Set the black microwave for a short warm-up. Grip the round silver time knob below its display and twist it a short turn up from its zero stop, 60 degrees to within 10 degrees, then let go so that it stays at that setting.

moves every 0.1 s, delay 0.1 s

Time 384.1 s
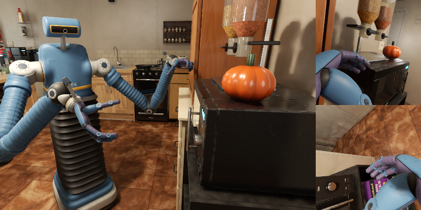C518 R468565398600503505500578437110t515479641i523604642m506604642r490605637e321620432 L530539529473542414418537544116t515527639i523389642m506389642r489389637e482632629

R550514490514506498500
R550514490514506498500e540485505
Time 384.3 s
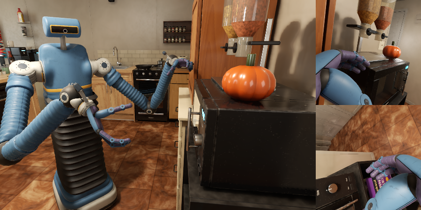C518 R479568396600502501499584446110t515479641i523604642m506604642r490605637e332620436 L530539529473542414418537544116t515527639i523389642m506389642r489389637e482632629

R550514490514506499500e529471491
R549513489514506499500e524461483
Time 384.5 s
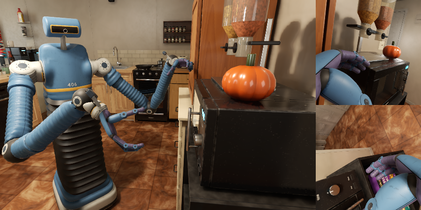C518 R490571394600501497498589455110t515479641i523604642m506604642r490605637e338614434 L530539529473542414418537544116t515527639i523389642m506389642r489389637e482632629

R547513489513506498500e523459484 L498498500
R541510490511505498500e522461488
